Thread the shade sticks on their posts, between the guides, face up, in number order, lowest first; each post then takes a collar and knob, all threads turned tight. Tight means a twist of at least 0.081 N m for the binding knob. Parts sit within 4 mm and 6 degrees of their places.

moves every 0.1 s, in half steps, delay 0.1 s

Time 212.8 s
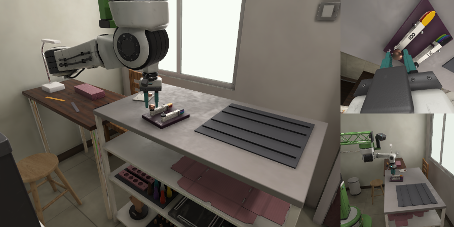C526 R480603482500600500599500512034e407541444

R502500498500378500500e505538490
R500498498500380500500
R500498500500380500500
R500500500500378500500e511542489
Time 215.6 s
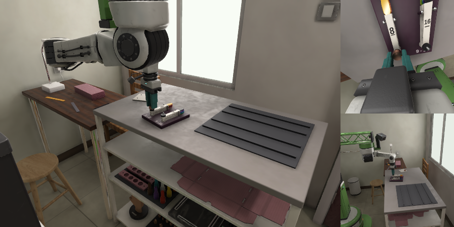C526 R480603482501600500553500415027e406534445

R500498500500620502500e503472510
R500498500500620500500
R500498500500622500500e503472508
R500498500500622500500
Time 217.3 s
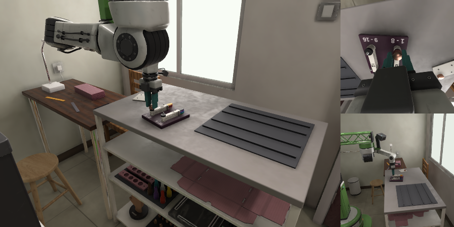C526 R480603482500600500419500559027e408519450

hold
hold
hold
R500500500500492500500
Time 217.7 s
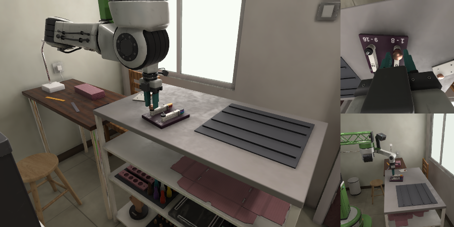C526 R480603482500600500419500559035e408518450

R500500500500450500500e502502502
R500500500500406500500
R500500500500384500500
R500500500500380500500e498518496
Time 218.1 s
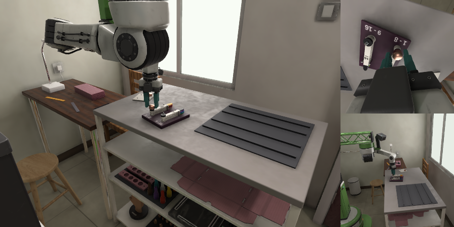C526 R480603482500600500402500517035e408519450

R502498500500378500500
R500498498500378500500
R500500498500378500500e493520492
R500500500500380500500
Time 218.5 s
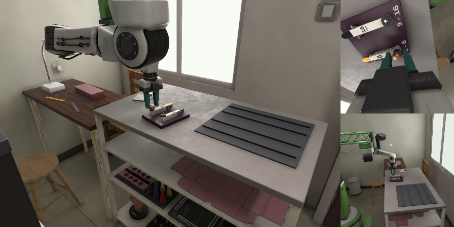C526 R480603482500600500424500435035e407524448

R500500500500380500500
R500500500500378500500e498520494
R500498500500378500500
R500498500500378500500
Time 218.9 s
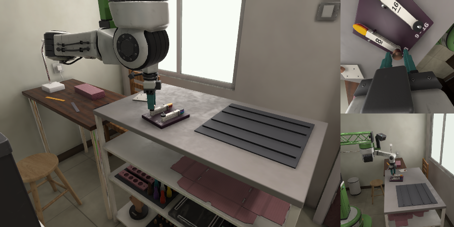C526 R480603482500600500503500400035e407529447

R500500500500378500500
R500500500500380500500e499528492
R500500498500380500500
R500500500500378500500
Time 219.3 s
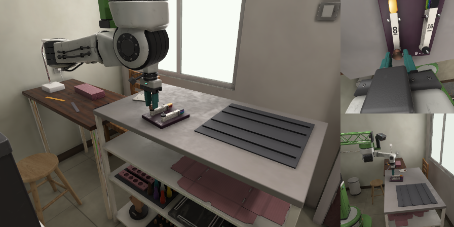C526 R480603482500600500579500439035e406535445

R500500500500378500500e503534492
R500500500500378500500
R500500500500380500500e503532492
R500500498500380500500
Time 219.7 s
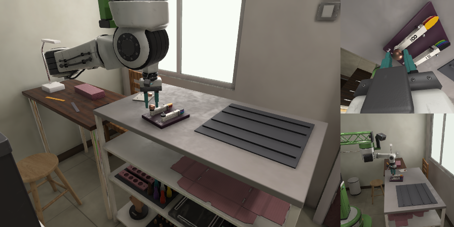C526 R480603482500600500597500523035e407542443

R500498500500378500500
R502500500500378500500e509538491
R500500500500378500500
R500500500500380500500
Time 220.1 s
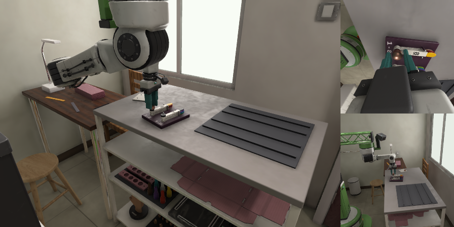C526 R480603482500600500544500590035e408550441

R500500500500380500500e513544489
R500500500500386500489
R500498498500428500500
R500498500500472500500
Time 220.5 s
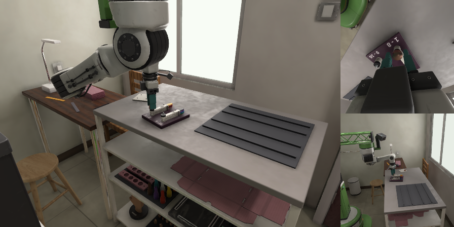C526 R480603482501600500464501593035e411559439

R500500500
hold
hold
R500500500500510502496
R500500500500550502500e488474507
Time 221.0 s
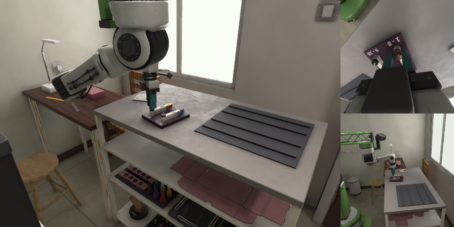C526 R480603482500600500459501591027e412561438

R500500500500594500500
R500500500500616500500e485454511
R502500500500620500500
R502500500500622500500e489456513
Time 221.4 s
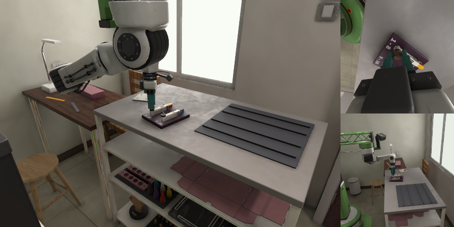C526 R480603482500600500514500599027e409554440

R500500500500622500500
R500500500500620500500e491458511
R500500498500620500500
R500500498500622500500
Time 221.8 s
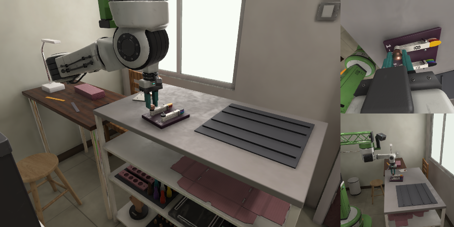C526 R480603482500600500586500552027e407545443

R500500498500622500500e497464508
R500500498500622500500
R500500498500622500500
R500500498500620502500e501464512
